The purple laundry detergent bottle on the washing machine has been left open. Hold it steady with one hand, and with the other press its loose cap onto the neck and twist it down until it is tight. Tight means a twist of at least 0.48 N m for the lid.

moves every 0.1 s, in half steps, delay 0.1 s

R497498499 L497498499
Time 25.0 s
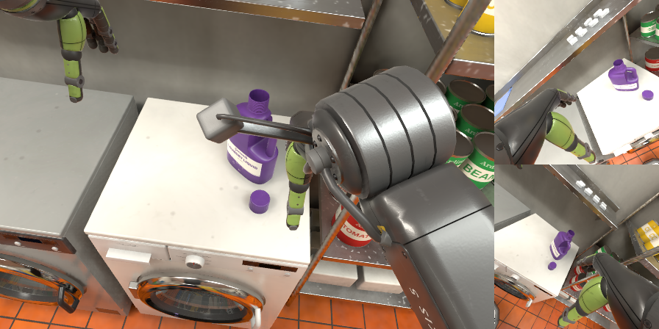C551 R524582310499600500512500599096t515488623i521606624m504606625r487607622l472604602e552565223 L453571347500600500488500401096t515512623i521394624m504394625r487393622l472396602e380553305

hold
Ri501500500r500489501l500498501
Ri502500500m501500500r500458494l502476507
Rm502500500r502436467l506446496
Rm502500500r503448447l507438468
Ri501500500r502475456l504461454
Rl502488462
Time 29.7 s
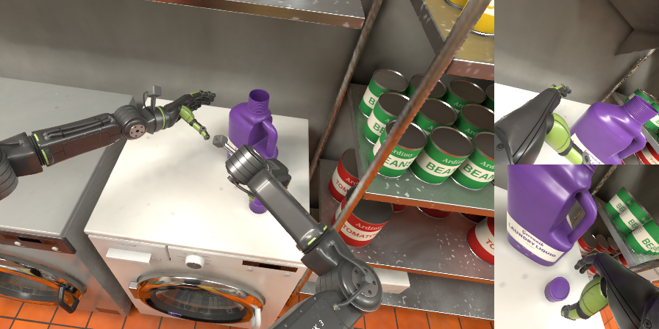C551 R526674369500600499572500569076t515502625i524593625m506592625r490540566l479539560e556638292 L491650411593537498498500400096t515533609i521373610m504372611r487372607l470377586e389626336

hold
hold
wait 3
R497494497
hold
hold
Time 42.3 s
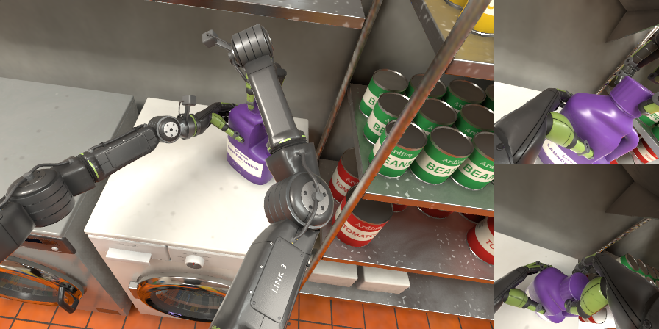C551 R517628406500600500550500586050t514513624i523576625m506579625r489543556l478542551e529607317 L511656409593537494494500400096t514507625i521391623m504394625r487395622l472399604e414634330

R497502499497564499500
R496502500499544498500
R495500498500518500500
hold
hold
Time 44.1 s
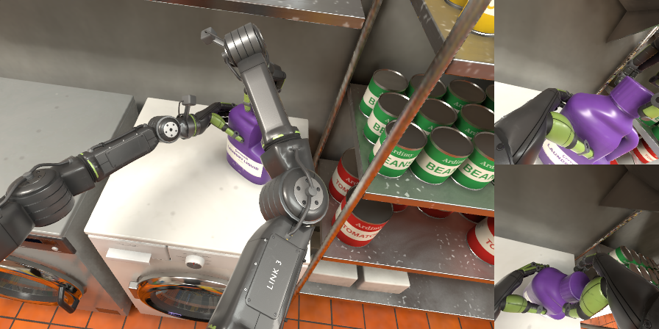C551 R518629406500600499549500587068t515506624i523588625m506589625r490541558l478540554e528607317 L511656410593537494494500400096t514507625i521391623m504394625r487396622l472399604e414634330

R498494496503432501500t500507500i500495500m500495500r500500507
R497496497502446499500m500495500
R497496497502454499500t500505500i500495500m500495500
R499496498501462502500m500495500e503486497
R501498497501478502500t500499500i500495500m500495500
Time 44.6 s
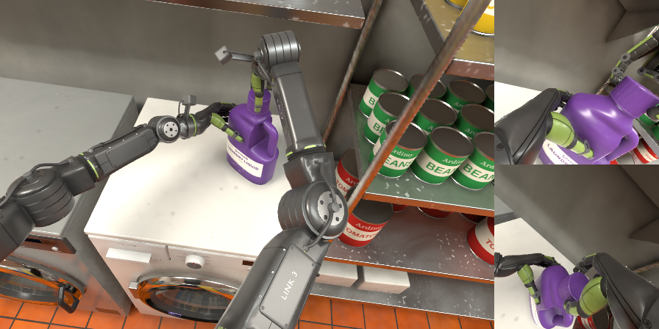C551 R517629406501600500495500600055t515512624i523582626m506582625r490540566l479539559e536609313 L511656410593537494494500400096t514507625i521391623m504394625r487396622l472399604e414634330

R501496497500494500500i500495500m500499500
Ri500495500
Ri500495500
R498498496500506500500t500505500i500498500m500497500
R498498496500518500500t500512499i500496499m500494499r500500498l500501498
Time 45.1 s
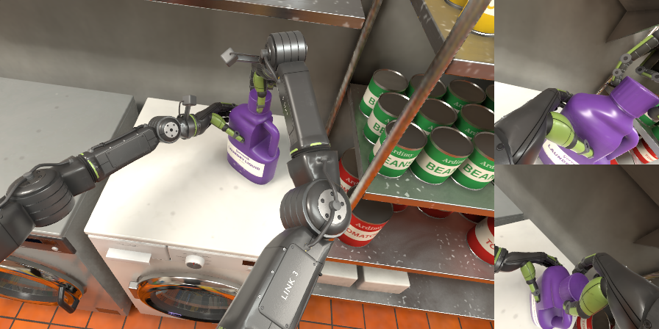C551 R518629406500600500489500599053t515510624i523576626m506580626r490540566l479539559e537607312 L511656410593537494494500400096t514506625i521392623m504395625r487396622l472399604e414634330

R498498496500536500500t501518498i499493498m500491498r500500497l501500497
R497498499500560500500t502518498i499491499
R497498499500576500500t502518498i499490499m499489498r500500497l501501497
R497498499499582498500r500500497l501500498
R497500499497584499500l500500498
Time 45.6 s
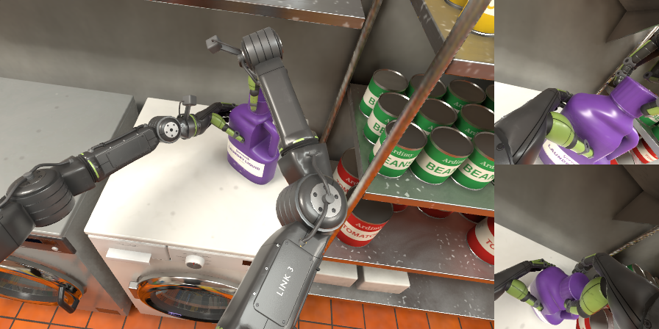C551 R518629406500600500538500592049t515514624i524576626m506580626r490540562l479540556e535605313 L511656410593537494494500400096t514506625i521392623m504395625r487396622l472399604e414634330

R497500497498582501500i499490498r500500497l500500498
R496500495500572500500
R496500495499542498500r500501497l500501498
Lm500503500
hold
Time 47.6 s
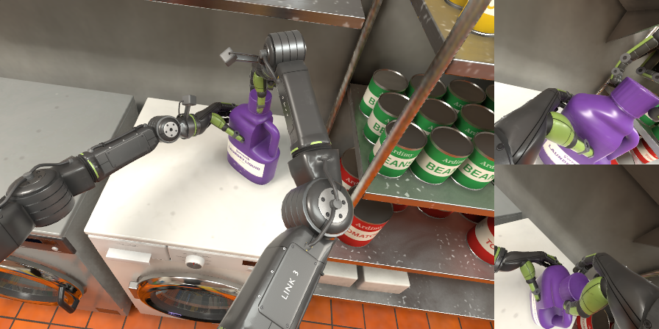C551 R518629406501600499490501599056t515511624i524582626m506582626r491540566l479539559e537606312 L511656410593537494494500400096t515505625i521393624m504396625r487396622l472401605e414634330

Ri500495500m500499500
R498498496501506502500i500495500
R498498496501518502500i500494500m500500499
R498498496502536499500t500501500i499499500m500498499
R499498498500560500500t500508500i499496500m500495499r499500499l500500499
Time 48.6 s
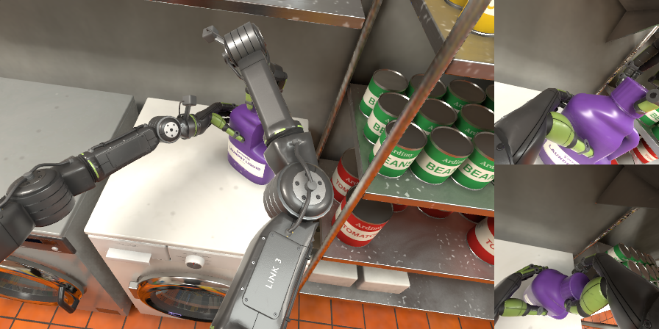C551 R518629406500600500566500575049t514514625i524576625m506580625r490540563l479539556e529602316 L511656410593537494494500400095t515505625i521394624m504396625r487396622l472401605e414634330

R496498495499540498500r500500497l500500498
Rr500500497l500500498
hold
Rr500501497l500501498 Lt499492501
Rt501511499i499493499m499492499r500500499l500500499
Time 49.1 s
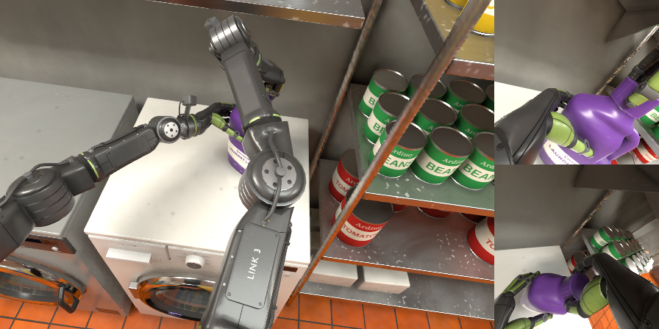C551 R519629407501600501583499556049t515513624i524575625m507580625r490540559l479540553e518600319 L511656410593537494494500400095t515506625i521394624m504396625r487396622l472401605e414634330

R493498494499494503500t500503500i500498500m500498500r500500501l500500501
R493498494497488503500t500498500i500502500m500502500
R497498493499484503500t500496500i500503500m501503500
R496498491501474502500t499493500i500508500m500506500r500500501
R496498491501448502500t500493500i499511500m500508500r500500502l500500502
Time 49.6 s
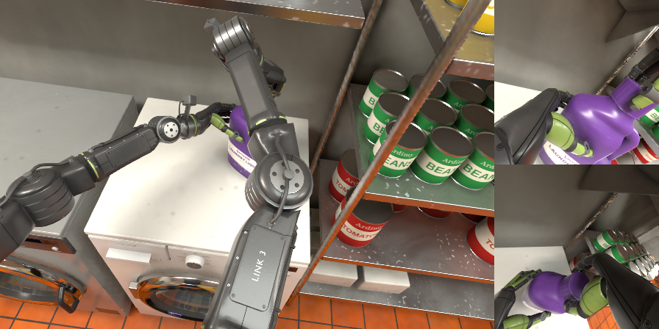C551 R519629406500600500577500564056t515511624i524580626m507583625r490540560l478540554e521600318 L511656410593537494494500400095t514505625i521394624m504396625r487396622l472401605e414634330

R497498493500426500500t500496500i499510500m500507500r500500504l500500503e560524482
R498498496500416500500i499504500m500502500 Lt501493501
R497498497501414502500t500506500i500497500m500495500r500500504l501499504
R497496497503416501500i500496500m500495500r500500503
R497494497503426501500i500496500m500495500
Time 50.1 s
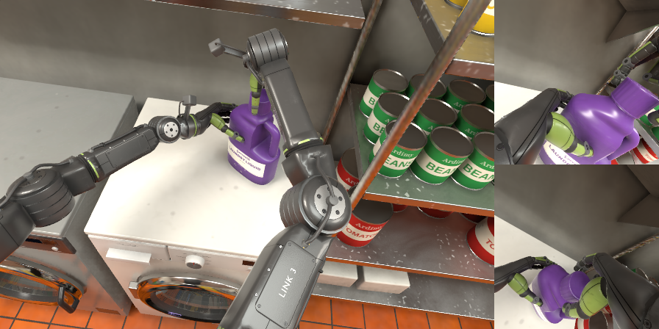C551 R518629405500600499516501599064t515508624i523587626m507587625r490540565l478540558e536605313 L511656410593537494494500400095t514505625i521394624m504396625r487396622l472401605e414634330

R499496498503458501500t500505500i500496500m500495500
R497498499i500496500m500495500
Rt500499500i500496500m500495500
Ri500495500m500495500
R497498497500506500500m500500499
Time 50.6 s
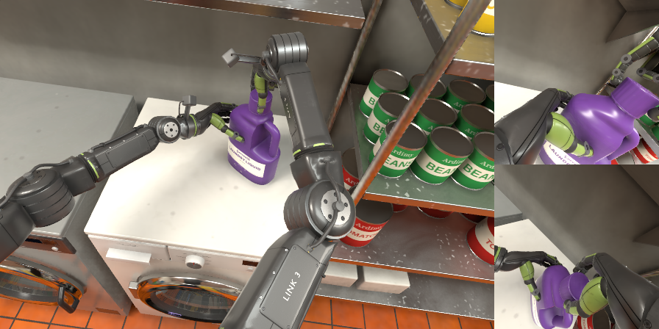C551 R518629405500600500490500599055t515511624i523582626m507581626r490540566l479539559e538607312 L511656410593537494494500400094t514505625i521394624m504396625r487396622l472401605e414634330

R497498497499518498500i500495500
R498498496499536498500i500495500m500501500
R497498497499560498500i500498500
R499498498498576501500t500506500i500497500m500497500r500500499
R500498500498580501500t501513499i499494499m499493499r500500497l500500498
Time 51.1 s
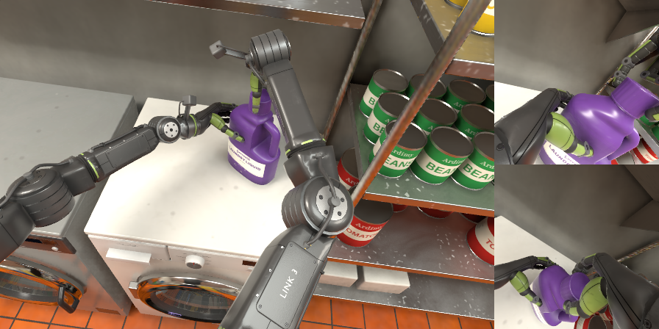C551 R518629406500600499525501597054t515511624i524577626m507583626r490540566l479539559e537605312 L511656410593537494494500400094t515505625i521394624m504396625r487396622l472401605e414634330

R502500499499582498500t501518498i499491498m499490498
R499500498499582498500r500500497l501500497
R498498496499572498500t500517498i499490499m500489498r500500497
R498498494499540498500l501501498
Ri498490499r500500497l500500498 Lm500504500
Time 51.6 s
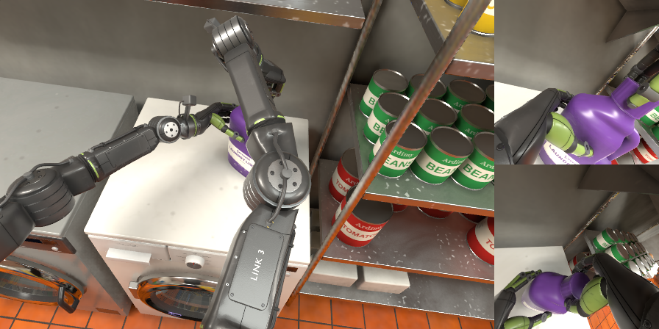C551 R519629406500600500582500558049t515515624i525577625m507581625r490540562l479539556e520600319 L511656410593537494494500400094t515505625i521394624m504397625r487396622l472401605e414634330

Rm499488498l500500498
Ri498490498r500500497l500500498 Lt501493502
R498498496500500500500
Rt501517497r500501498l500501498 Lm500503500
Li500503501
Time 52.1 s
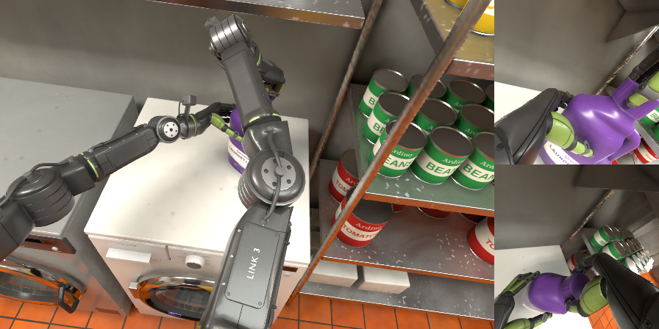C551 R519629407501600500583499556049t515515625i524576625m506581626r490540558l479540553e518600319 L511656410593537494494500400094t515505625i521395624m504397625r487396622l472401605e414634330

hold
Rt501513498i499493499m500492498r500501499
R497498493499494503500t500504500i500498500m500497500r499500500
R497498493499488503500t500499500i500501500m500501500r500499500 Li500501500
R500498489499484503500t499497500i500503500m500503500r500499501
R502500488500478500500t499495500i500504500m500505500
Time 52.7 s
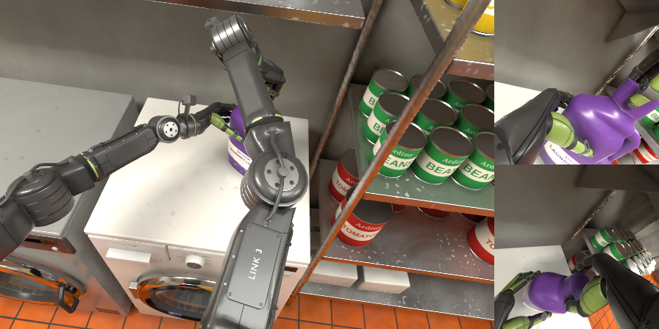C551 R519629406500600500581500559051t516514625i525577626m506582626r490541557l479541552e520600319 L510656410593537494494500400093t515505625i521396625m504397625r487396622l472401605e414634330

R503500490500454500500t499490500i499511500m500509500r500500503l500499502
R500498494501428502500t500493500i498511500m500506500r500500504l500499505
R498496496501416502500m500502500r500499504 Lt500492501i500503502m500504501l500501500
R497496497501414502500t500505500i500498500m500495500r500500506l501499505
R495496498503414501500t500505500i500497500
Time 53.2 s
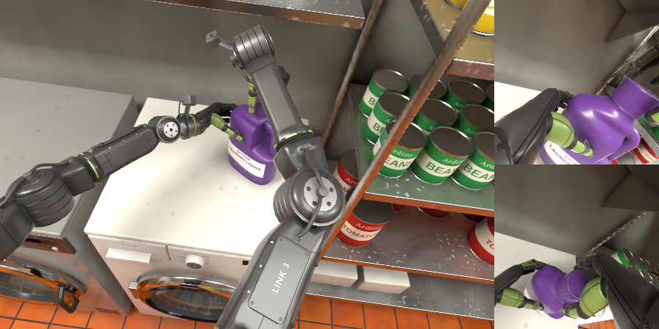C551 R520629405500600499543501590070t515505625i523591626m506590626r490540562l478539556e534603313 L511656410593537494494500400093t515504625i521395624m504397625r487396622l472402606e414634330

R495496498503420501500t500505500m500495500
R497496497503452501500t500504500i500497500m500495500l500500501
R497496497503484501500t500504500m500495500
Ri500497500m500494500
Rt500503500i500497500m500499500
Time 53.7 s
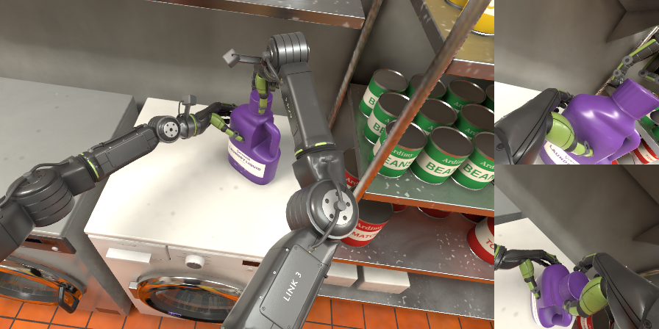C551 R519629405500600499490501600057t515512625i523586626m506583626r490540566l479539559e539606311 L510656410593537495494500400093t515505625i521396625m504398625r487396622l473406607e414634330

R498498496500502500500t500503500i500497500
R498498496500516500500t500499500i500496500m500500499
R499498498500530500500i500496500
R497498499500540500500i500496500
R497498497500546500500t500504500i500498500m500497500
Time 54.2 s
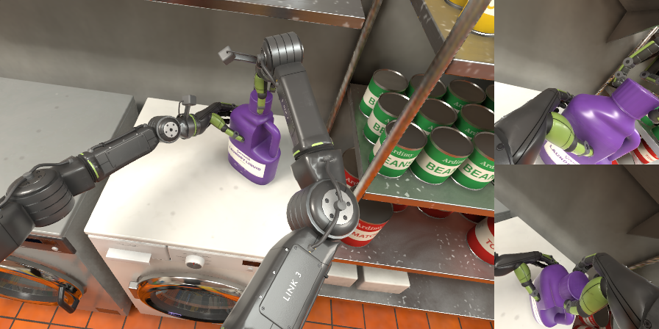C551 R519629405500600500506501600055t515512625i524581626m506583625r490540566l479539560e539605311 L510656410593537495494500400093t515504625i521396625m504398625r487396622l473406607e414634330

R497498497500548500500t501519498i499492499m500491499r500501498l500501498
R497498497499548498500t503533492i499485497m499484496r500500497l501500497
R497498497499548498500t504539488i498480496m499480494l501500497
R497498499500548500500r500500497l501500497
R499498498500548500500t504539488i498478496m500478494r500500497
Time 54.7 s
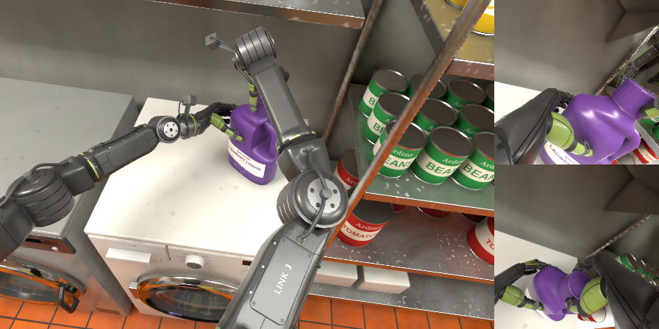C551 R519629405500600500549500587049t514516624i524579625m506581625r491540563l479539557e534603313 L511656410593537495494500400093t515504625i521396625m504397625r487396622l473406607e414634330

R499498498500544500500l500500498
R497498497500528500500r500500497l500500498
Rt505540487l500500498
hold
Rt506540487r499501498l500501498
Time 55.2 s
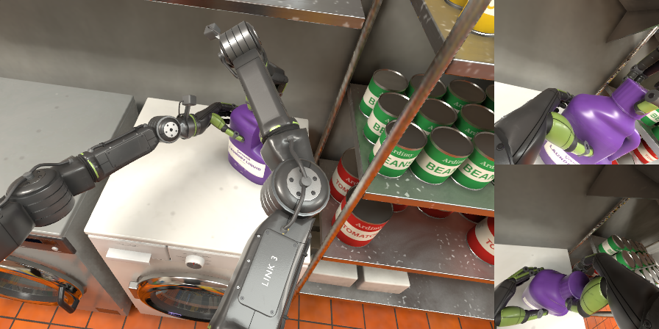C551 R519629405499600501570500571049t513516624i525578626m507581625r491540559l479539553e527601316 L511656410593537494494500400093t515504625i521396625m504397625r487396622l473405607e414634330

R498498496t505531492i498484497m499483496
R498498496497496499500t501511499i499494499m500494499r500500499l501500500
R497498497497490499500t500499500i500501500m500501500r501499501l500499501
R498498496499486498500t499497500i500503500m500503500
R500498496500478500500t499495500i500505500m500505500r500500501
R500498496500448500500t500489499i499509500m500510500r499500503l500500503
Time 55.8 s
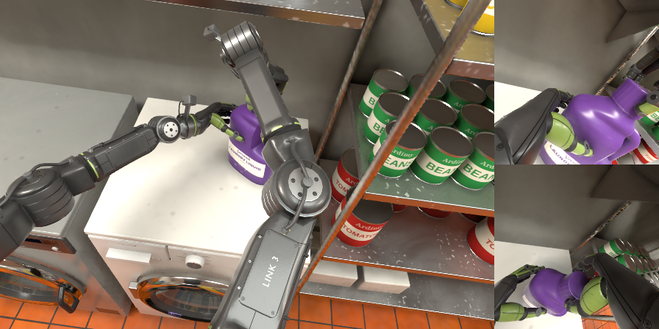C551 R519629405501600499565500576053t514513625i525581626m507583625r491540559l479539553e528601316 L511656410593537494494500400093t515504625i521396625m504397625r487396622l473405607e414634330

R498496496500416500500t501500500i499496500m499496500r499500507l500500507e547526479
R500496496503402501500t501500500i499496500m499495500
R498496496503406501500t501500500i500496500m499495500
R498496496503442501500i500495500m500495500
Rt500498500i500499500m500495500
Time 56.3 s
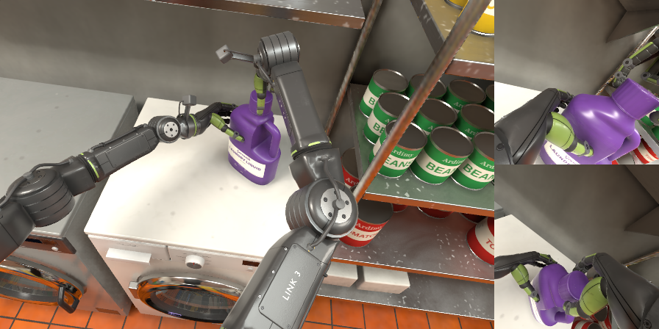C551 R520629405501600499499501600058t515509624i524582626m506583625r490540565l478539560e538606311 L511656410593537495494500400093t515504625i521396625m504397625r487396622l473405607e414634330

Rm500495500
R498498496500500500500t500505500i500498499m500499499
R498498496t501512500i499494500m500496499r500501498l501500498
Rt501518499i499491499m500493498r500500497l501500497
Rt501516498m500492498r500500497
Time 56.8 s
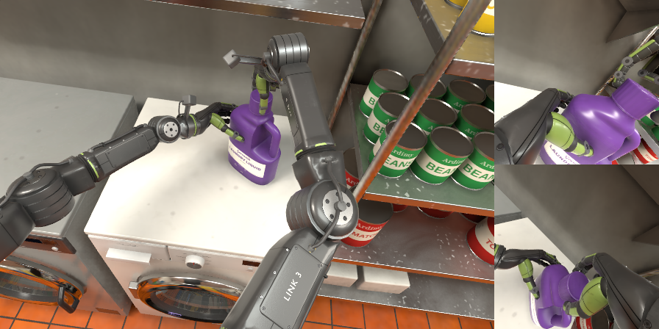C551 R519629405501600500490500600053t515511624i524579625m506580625r490540565l479539560e539606311 L511656410593537494494500400093t515504625i521396625m504398626r487396622l473405607e414634330

R498498496500510500500t502526495i499486497m500487496r500500497l501500497
R498498496501526502500t503536491i498481496m500482495r500500497
R498498496501538502500t503536490l501500498
R498498496500544500500t504539488i498478495m499478494r500500497l500500498
R497498497499548498500i498477495l500500498
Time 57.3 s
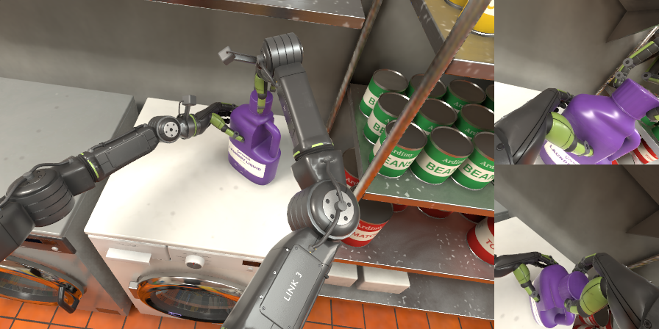C551 R519629405500600500507500600049t515514624i524577625m507579625r490540561l479539555e539606311 L511656410593537494494500400093t515504625i521396625m504398626r487396622l473404607e414634330

R497498499499548498500r500501497l500500498
R497498497500548500500
R498498496500550500500t507540488i497479495l500501498
R498498496498542501500
R495498498498528501500t512540488r500501499
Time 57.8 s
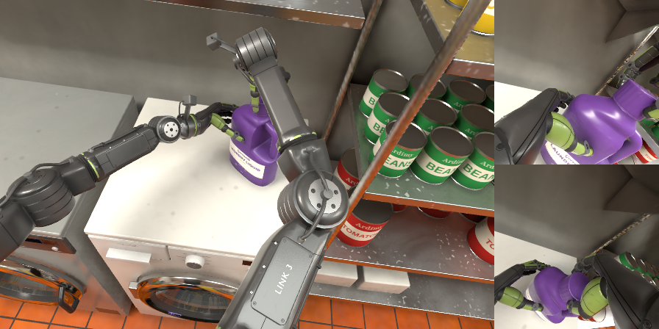C551 R520629405500600501550500586048t509514624i525575625m507579625r490541557l479540553e534603313 L511656410593537494494500400091t515503625i521396625m504398626r487396622l473404607e414634330

R493498499500518500500 Li500504501m499503499
R493498499500516500500t513540488r499501499l500501499 L500498494t501496500i500504501
R493498499500516500500
R493498499500516500500t514541488r499501499
R493498499498516501500
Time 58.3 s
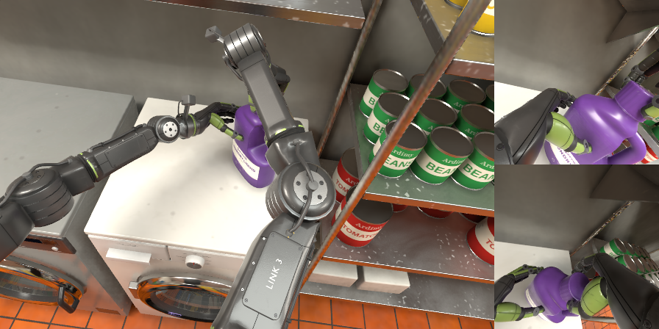C551 R520629405500600501567499575048t509514624i525575625m507579625r490542556l478541551e529601315 L510656410593537494494500400085t514499625i521398625m503401625r487396622l472404606e414634330

R493498499498516501500t515541488r500501500l500501500 Li500502501m501501501
R491500499500518500500 Lt501496500i500503501m501504501l500501500
R497498497500496500500 L496496495
hold
R497498499 Lt502496501i500503501
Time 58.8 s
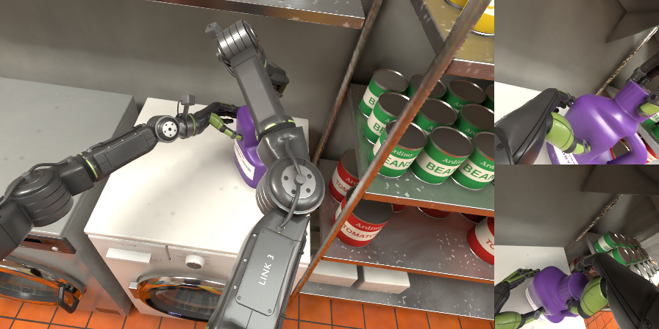C551 R520629405501600500573500568049t514513624i525575625m506578625r490543556l478542551e526600316 L510655410593537494494500400081t513497625i521399626m504402626r487396622l473407608e413634330

Lm500504500l499498499
hold
Lt502498500m500502500l499496499
R496496500501498502500 Lt502506499i500496499m500495499r500496498l499491496
R493494499501494502500 Lt500519495i500488495m500488497r500491496l499483491
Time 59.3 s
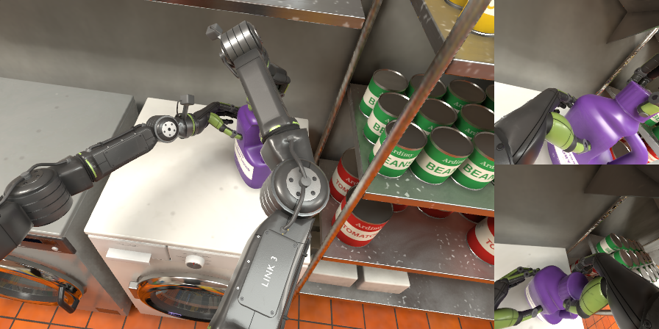C551 R521629405501600500572500570049t516513624i525575625m506577625r490543556l478542551e527601316 L509656410593537495494500400080t513497625i521400626m504403625r487396622l473408608e413634330

R493492499503492501500 Lt501524493i500486494m500482495r501489495l500482489
R495490498502488499500 Lt500521492i500485493m500485495r500491496
R495490498500482500500t502542487i497479495m500483495 Lt501511495i500489494r500495497l500493495
R493490499500478500500t499542487 Lt501504498i500491495
R492490497503472501500t497542488 L495496493i500494496
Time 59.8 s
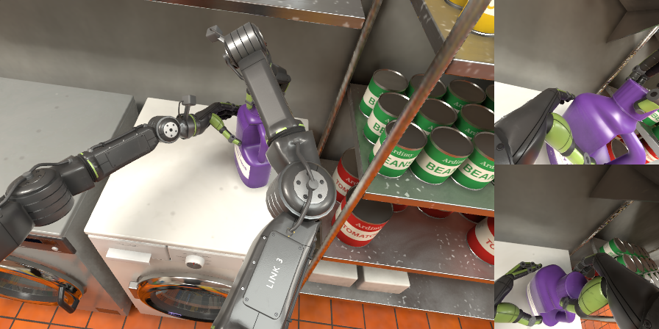C551 R520629405500600500564500577048t524512624i524576625m505575625r490543556l478542551e530601315 L510656410593537495494500400096t514522617i521387621m504384620r487384616l472387596e414634330

R492490497503468501500 L496496491500502500500t502500501
R492490497502468499500t495541488 Lt500499500i500496497
R490490496500466500500 L495498489500502500500i500496497
R490490496501466502500t495541488 L495500487500502500500t499500500e498498501
R490490497503466501500 L495500487502504499500e500496500
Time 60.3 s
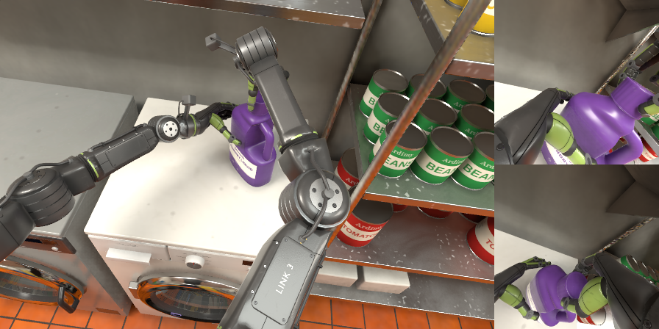C551 R519629405500600500539500592048t521513624i523576625m505576625r490543556l478542551e535603313 L510656409592538493493500400096t516522618i521385620m504384620r487383615l472386595e414634330

R490490497502466499500 L495498489502504499500
R490490497500470500500t497541488m501481494 L497498486500504500500i501496497
R490492497501474502500 L497498486i501495496
R490494497501478502500 L497498486500502500500i501495495
R492496497500486500500 Li501495494
